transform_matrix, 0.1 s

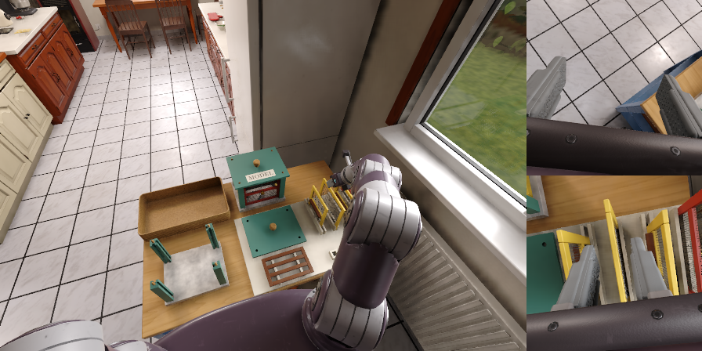R 522 -492 1001, 48 0 -88, 1 -100 0, 35. L 132 437 1121, 47 49 -73, 72 -69 0, 94. Base. Camera 16 -23 1764, 63 -19 -75, -29 -96 0
right matrix: 0.878 0.006 0.478 0.522 0.006 -1.000 0.003 -0.492 0.478 0.000 -0.878 1.001; gripper: 0.035
left matrix: 0.508 0.722 0.470 0.132 0.528 -0.692 0.492 0.437 0.680 -0.002 -0.733 1.121; gripper: 0.094
base: 0.000 0.000 0.000

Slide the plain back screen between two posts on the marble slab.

right matrix: 0.877 0.006 0.480 0.525 0.006 -1.000 0.002 -0.491 0.480 0.001 -0.877 0.998
left matrix: 0.508 0.722 0.471 0.132 0.528 -0.692 0.492 0.437 0.681 -0.001 -0.733 1.121
